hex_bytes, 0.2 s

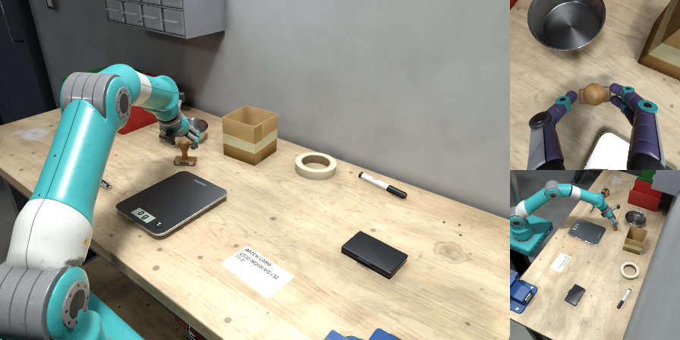R -192 490 978, 9 81 58, 99 0 -14, 44, tips 0 -32 123, 10 26 124, -10 28 124. Camera 560, 0 51 86, 100 -1 0

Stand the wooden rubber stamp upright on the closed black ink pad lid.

8007FD832800800800C658008818008007D87FF8007DD800
